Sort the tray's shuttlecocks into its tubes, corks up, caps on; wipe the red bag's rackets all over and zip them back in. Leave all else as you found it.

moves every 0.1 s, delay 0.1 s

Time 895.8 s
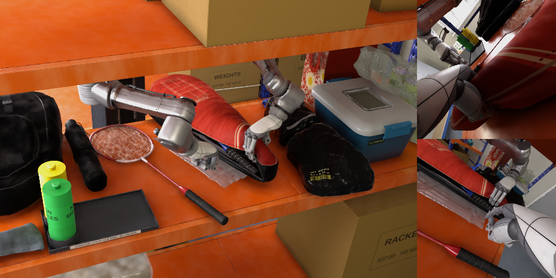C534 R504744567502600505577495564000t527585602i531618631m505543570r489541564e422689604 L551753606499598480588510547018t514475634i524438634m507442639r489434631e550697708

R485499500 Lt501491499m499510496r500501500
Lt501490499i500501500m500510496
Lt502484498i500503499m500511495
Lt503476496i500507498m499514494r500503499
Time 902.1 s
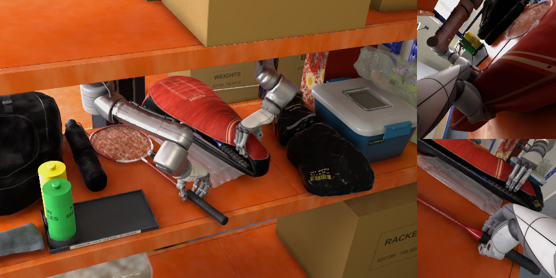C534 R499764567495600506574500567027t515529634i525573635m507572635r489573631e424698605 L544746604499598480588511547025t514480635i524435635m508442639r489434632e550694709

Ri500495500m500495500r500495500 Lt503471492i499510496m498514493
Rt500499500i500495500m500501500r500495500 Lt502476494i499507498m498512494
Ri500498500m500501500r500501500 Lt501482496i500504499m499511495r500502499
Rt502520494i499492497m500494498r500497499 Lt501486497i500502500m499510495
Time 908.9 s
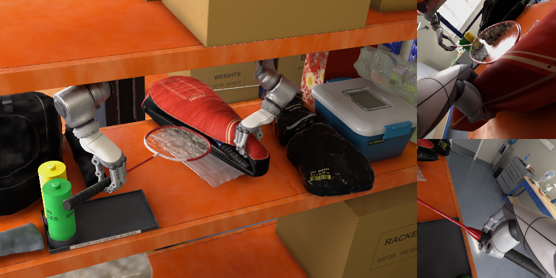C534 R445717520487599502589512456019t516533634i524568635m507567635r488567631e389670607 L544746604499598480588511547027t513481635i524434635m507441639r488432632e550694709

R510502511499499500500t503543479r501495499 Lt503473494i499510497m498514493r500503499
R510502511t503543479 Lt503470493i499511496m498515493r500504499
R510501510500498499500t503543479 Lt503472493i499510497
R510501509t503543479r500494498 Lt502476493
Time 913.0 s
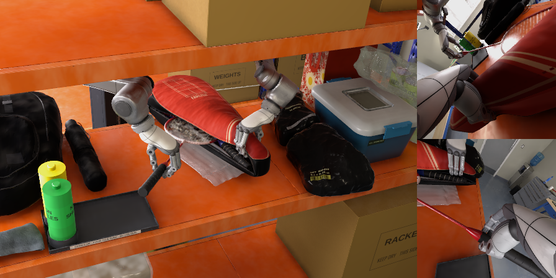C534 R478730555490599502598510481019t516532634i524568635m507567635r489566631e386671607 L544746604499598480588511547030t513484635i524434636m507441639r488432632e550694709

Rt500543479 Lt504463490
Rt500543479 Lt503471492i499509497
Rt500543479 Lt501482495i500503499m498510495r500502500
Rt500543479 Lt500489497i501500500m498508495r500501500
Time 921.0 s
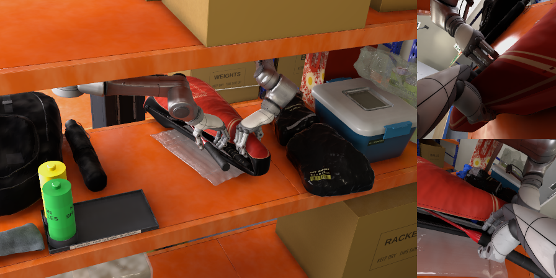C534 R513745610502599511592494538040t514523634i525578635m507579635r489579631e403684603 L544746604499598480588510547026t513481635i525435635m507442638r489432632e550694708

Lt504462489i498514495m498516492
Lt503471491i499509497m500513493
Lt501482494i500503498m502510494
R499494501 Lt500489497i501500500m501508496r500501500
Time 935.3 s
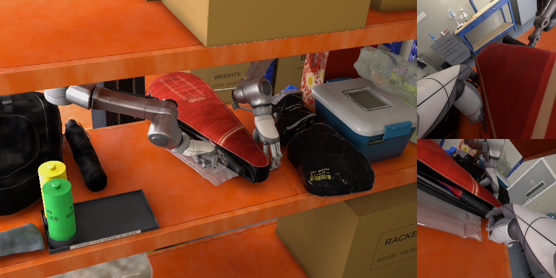C534 R512754583523597497592479533000t527585602i531619631m506543571r489540563e398690603 L558761615495600498459500591099t509508634i525395637m507390636r489390631e567691726

R508499509
R510500510i501502498
R510500511
R509500511
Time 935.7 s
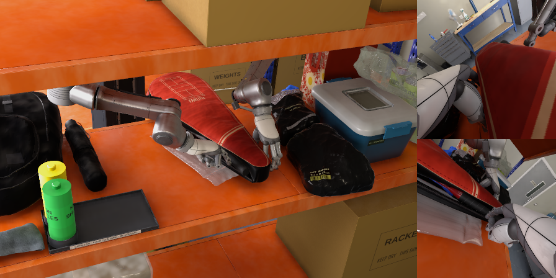C534 R515755585523597497592479532000t527585602i531617631m506543571r489540563e400691603 L558761615495600498459500591099t509508634i525395637m507390636r489390631e567691726

R509501511i501502499
R509502511 Li500494498
R510502510 Li501493498
R510503510i502507498 Li502492497
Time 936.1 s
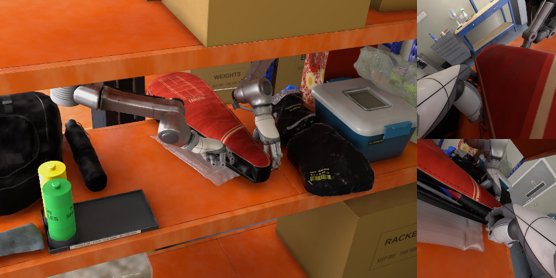C534 R519755588523597497592479532000t527585602i530612632m506543571r489540563e402691603 L558761615495600498459500591099t509508634i523395637m507390636r489390631e567691726

R510504510i503510497 Li502491497
R509504511i503512497 Li502492496
R508503510i503514496e514500500 Li503492496
R506502508i504515496 Li504490495
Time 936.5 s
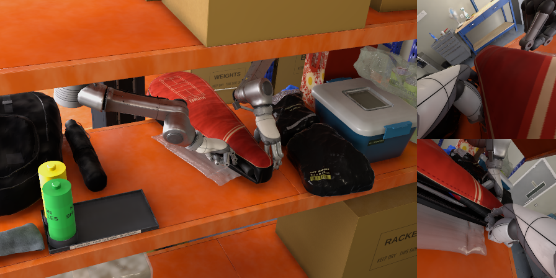C534 R522757591524597497592479532000t527585602i529607634m506543571r489540563e405692603 L559761615495600498458500591100t509508634i523393636m507390636r489390631e567691726

Ri504518494 Li505489495
Ri505520493 Li505490495
Ri504521492 Lt500498501i503493497r500501500
Ri503521491 Lt500489502i500505502m500503500r500502500
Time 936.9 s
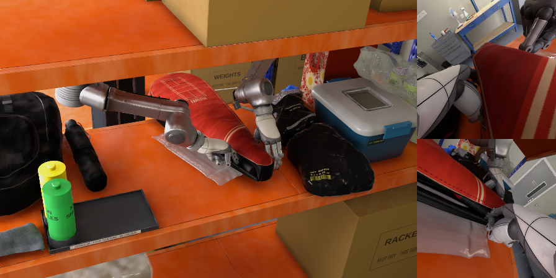C534 R523758592523597497592479532000t527585602i531611633m506543571r489540563e406691603 L559761615494600498458500591104t509507634i525383632m507390636r489390631e567691726

Lt500478503i500514504m500506500
Ri501518492 Lt501466502i500521506m500510501
Ri501519491 Lt500466499i501521504m500509500
Ri500518491 Lt499480496i501515504m500508500r500504500
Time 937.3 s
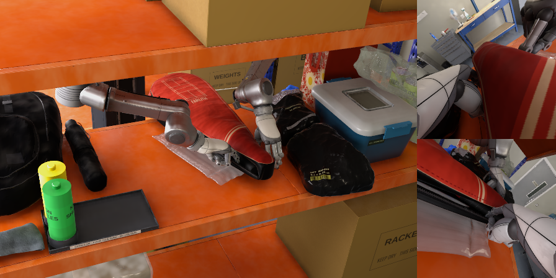C534 R523758592523597497592479533000t527585602i533622630m506543571r489540563e406691603 L559761615494600497458500591067t513481637i523397636m506398636r489391631e567691726

Lt499492496i501510502m500512499r500507500
Ri498505497 Lt500493495i501518497m500521498r500509500
R502498502i498502499 Lt499500498i502514497m500516499r500510500
Ri497500501 Lt498505500i502506497r500510500
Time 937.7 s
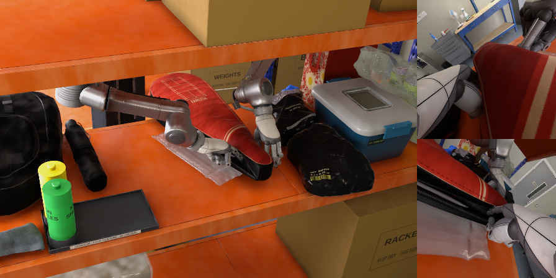C534 R523758592524597497592479533000t527585602i534629626m506543571r489540563e406692603 L558761615495600497458500591032t516465632i523417637m506416635r489400631e567691726

R500497501i497498501 Lt498505501i501502499m500505500r500511500
R497495498i497499500 Lt499504501i501501500r500511500
R493493495 Lt499503501i501500500r500511500
R492492493i499501499 Lr500511500
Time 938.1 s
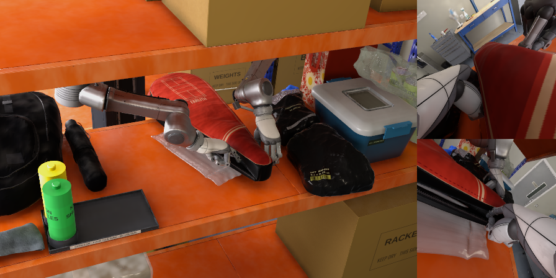C534 R522757591524597497592479533000t527585602i531622630m506543571r489540563e405691603 L558761615495600498458500591031t515470633i524420635m506424634r489414631e567691726

R491492493 Lm500500501r500511500
R490493492i499501500
R488493490
R487492489i500501499 Lm500501500r500502500
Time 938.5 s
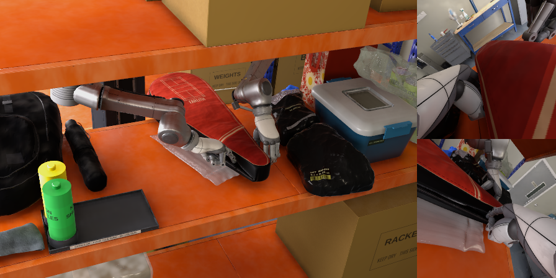C534 R518755588523597497592479533000t527585602i530620631m506543571r489540563e402691603 L558761615495600498459500591034t515472634i525420635m506424635r489426631e567691726

R485492488
R483491487 Lt500501500
R482491486i501499501
R483491487i501498501 Li500501500
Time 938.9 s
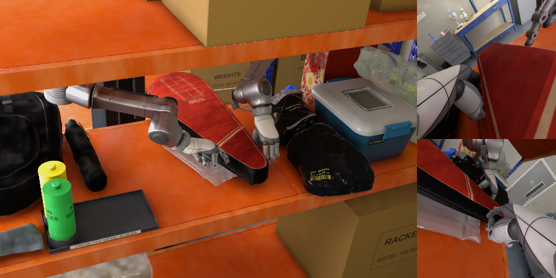C534 R511752582523597497592479533000t527585602i530621630m506543571r489540563e397690603 L558761615495600498459500591034t515472634i525420635m506425635r489427631e567691726

R488494491
R494496496
Re504498499
hold
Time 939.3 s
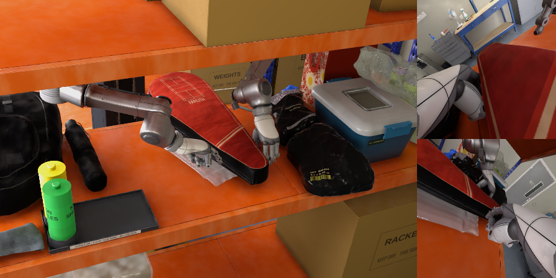C534 R507750578523597497592479533000t527585602i531619631m506543571r489540563e394690604 L558761615495600498459500591034t515473634i525420635m506425635r489427631e567691726

hold
hold
Lt499506500m500496500r500493500
Lt499509500i500496500m500492500r500489500
Lt498511500i500493500m500489500r500487500
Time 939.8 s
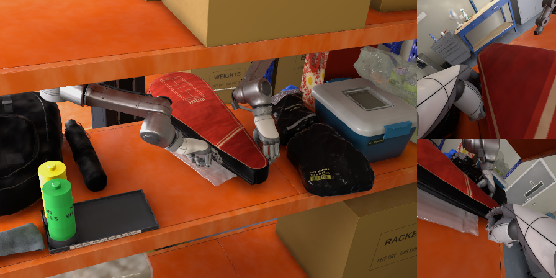C534 R507750578523597497592479533000t527585602i531619631m506543571r489540563e394688604 L558761615495600498459500591035t515474634i525420635m506424635r489426631e567691726

Lt498511500i500490500m500489500r500488500
Lt498511500i500489500m500489500r500489500
Lt498511500i500489500m500489500r500489500
Lt498511500i500489500m500489500r500489500
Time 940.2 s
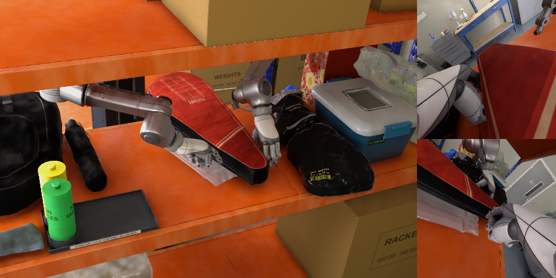C534 R507750578523597497592479533000t527585602i531619631m506543571r489540563e394688604 L558761615495600498459500591061t512488634i525410635m506410635r489410632e567691726

Lt498511500i500489500m500489500r500489500
Lt498511500i500490500m500489500r500489500
Lt498510500i500493501m500490500r500491500
Li500494500m500494500
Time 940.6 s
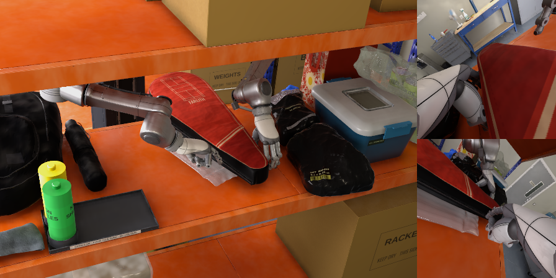C534 R507750578523597497592479533000t527585602i531619631m506543571r489540563e394688604 L558761615495600498459500591090t510502634i525396635m507396636r489395632e567691726

Lt500502500i500498500m500499500r500499500
R494493502 L500491502t500503499i500497499m500497500r500497500
R485485504 L501478503t500503499r500496499e501484499
R477478509501502502500 L501463505
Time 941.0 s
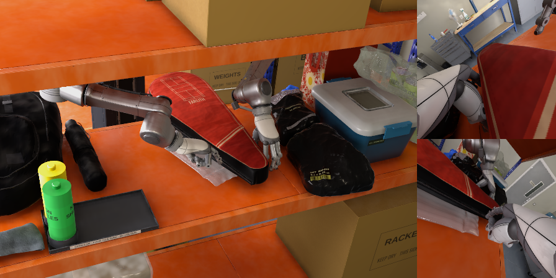C534 R506749579523597497592479533000t527585602i531619631m506543571r489540563e393688604 L558760615495600498459500591100t509508634i525392636m507390636r489390632e567691726

R473475514504505504500 L500452507i500497499
R477480517507508507500 L491455512
R484489518509511509500 L479468518501499499500
R490495518510512509500 L466484524501498499500e503483508
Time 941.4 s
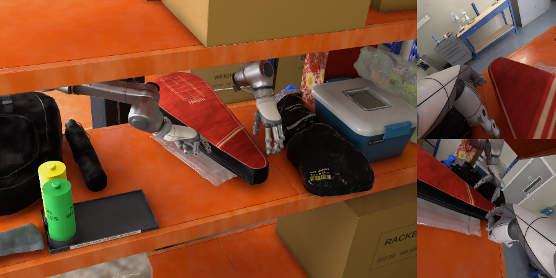C534 R496741584518598501595482525000t527585602i531619631m506543571r489540563e383680606 L557743617496600497459501591104t509511633i525389635m507388636r489386631e569679729

R492497519510512509500 L458493528501498498500e502489505
R491496519510512510500 L454498530502498498500e501494503
R490496519510512510500 L452500531502498499500e499497499
R491496519510512509500 L459500527502498499500e497496496
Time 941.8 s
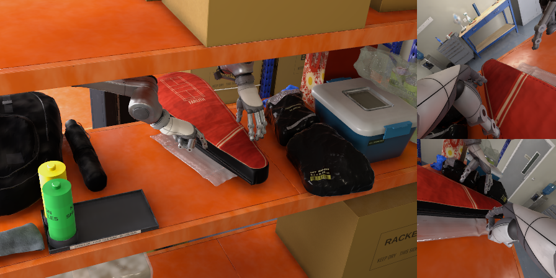C534 R492740592506599514600493506000t527585602i531619631m506543571r489540563e381675608 L541738629499600498456501590104t509511633i525389635m507388636r489386631e571674733

R491496519510512509500 L469500520501498499500
R491496519510512510500 L481500512
R492496518510511510500 L492500506
R492497519510511509500
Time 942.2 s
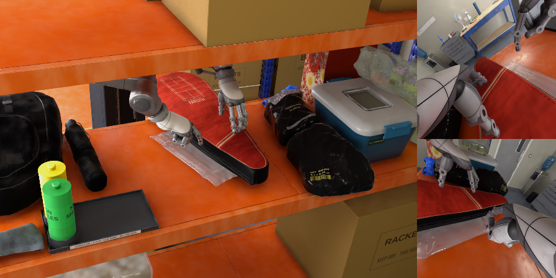C534 R488738600497596528599507488000t527585602i531619631m506543571r489540563e380672609 L528738637500600499454501589104t509511633i525389635m507388636r489386631e570673732

R491497519510512509500
R490497519510512510500
R490496519509512510500
R490497519509512509500e501494501
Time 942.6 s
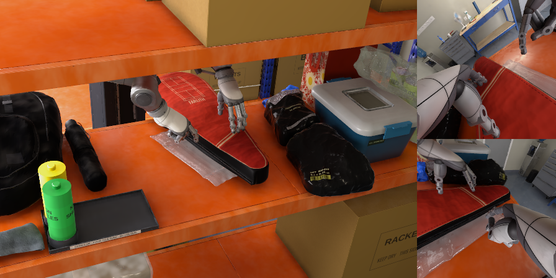C534 R484737608491589544594522473000t527585602i531619631m506543571r489540563e379670609 L528739638500600500454500589104t509511633i525389635m507388636r489386631e570673732

R490497519510512509500e501494501
R490497519510511509500e500495501
R490497519510511510500
R490497519510512510500
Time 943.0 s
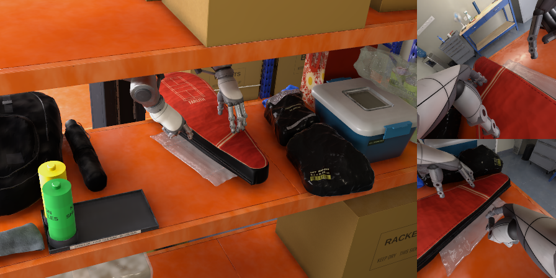C534 R480736616489581558584539462000t527585602i531619631m506543571r489540563e377667610 L528739638500600500454500589104t509511633i525389635m507388636r489386631e570673732

R490497518510512509500
R490497517509511508500
R491498515508509508500
R494498511505506505500
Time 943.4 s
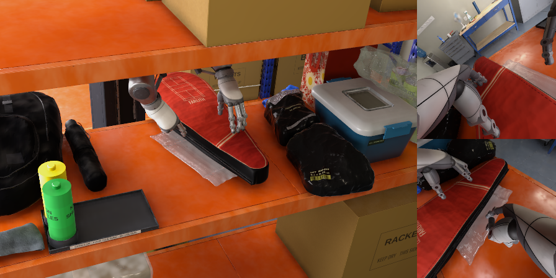C534 R476735624491570571571555455000t527585602i531619631m506543571r489540563e375665611 L528739638500600500454500589104t509511633i525389635m507388636r489386631e570673732

R498499506
R500499503501500501500
hold
R500499501500500500500
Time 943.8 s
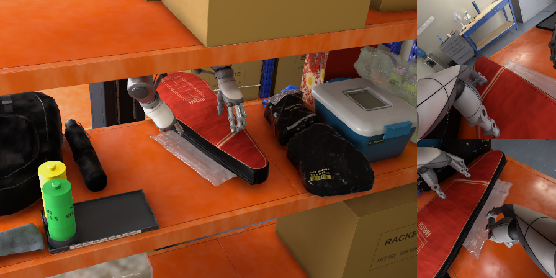C534 R475734627492566575566560455000t527585602i531619631m506543571r489540563e375665612 L528739638500600500454500589104t509511633i525389635m507388636r489386631e570673732

hold
hold
B495502500
B483507500
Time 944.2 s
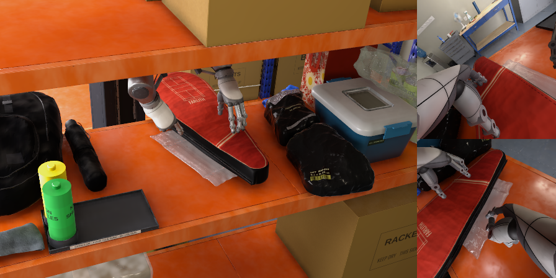C534 R475734627492565575566560455000t527585602i531619631m506543571r489540563e375665612 L528739638500600500454500589104t509511633i525389635m507388636r489386631e570673732

B471513500
B465516500
B469514500
B481508500
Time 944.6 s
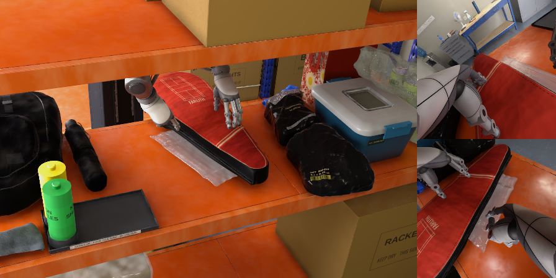C534 R471734637492565575566560455000t527585602i531619631m506543571r489540563e371665622 L524738648500600500454500589104t509511633i525389635m507388636r489386631e566672742

L502504495501500500500
L503505493
hold
hold
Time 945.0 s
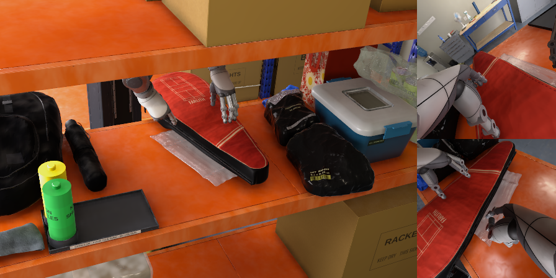C534 R469735642492565575565560455000t527585602i531619631m506543571r489540563e370666626 L522739652500600500454500589104t509511633i525389635m507388636r489386631e564673746

hold
hold
hold
hold
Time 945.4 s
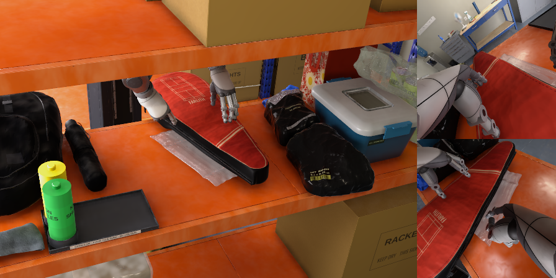C534 R468734643492566575566560454000t527585602i531619631m506543571r489540563e369665627 L522738653501600500454501589104t509511633i525389635m507388636r489386631e564672747

hold
hold
L500508503
L500518502
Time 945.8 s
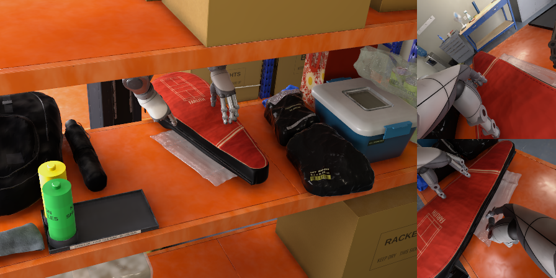C534 R469734642492565575566560455000t527585602i531619631m506543571r489540563e369665626 L522739653500600500454500589104t509511633i525389635m507388636r489386631e564673747

L500524501
L501525501
L500527502m500499500
L500527502e501518498
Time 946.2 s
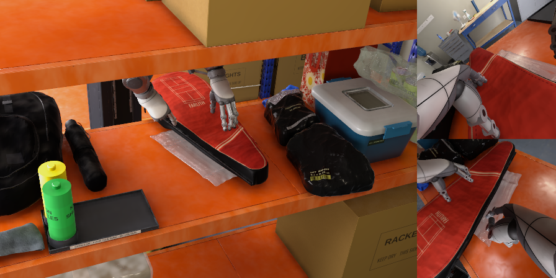C534 R469734642492565575566560455000t527585602i531619631m506543571r489540563e369665626 L522747653500600500454500589104t509512632i525389635m507388635r489386631e564679746

L500526502t500498501
L501523502m500499499r499501501
L501518502t500497501
hold
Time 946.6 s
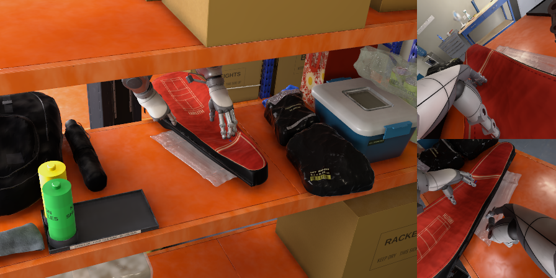C534 R468734642492566575566560455000t527585602i531619631m506543571r489540563e369665626 L522755653502600499454502589104t509511633i525388635m507386635r489385630e564685745

Lr499503502
Li500499500m500501501
L503510502
L509510496502501503500r499504501
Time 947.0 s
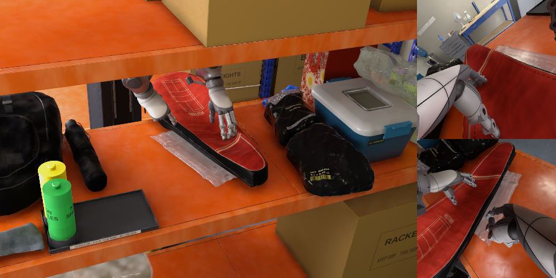C534 R468734642492566575566560455000t527585602i531619631m506543571r489540563e369665626 L522756652502600498454503589104t509511633i525387635m507386634r489385631e564686745

L516509490502502503500m500501501
L521509487502502502500t500497501
L522509486502502502500t501496501r499504501
L521510486502502502500m500500501e498501496
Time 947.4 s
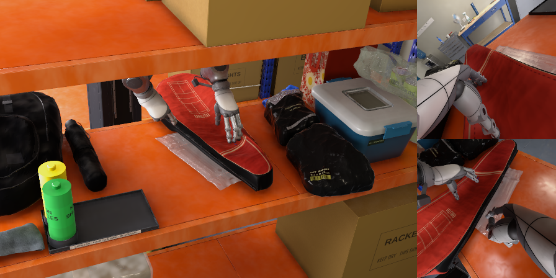C534 R469734642492566575566560455000t527585602i531619631m506543571r489540563e369665626 L528756647502600498456503590104t508512632i525388635m506387635r489386631e564686745

L521510486502502502500i500498499
L521509486502502502500t501495501
L521508486502502503500
L522510486502502503500t501494502r499505502
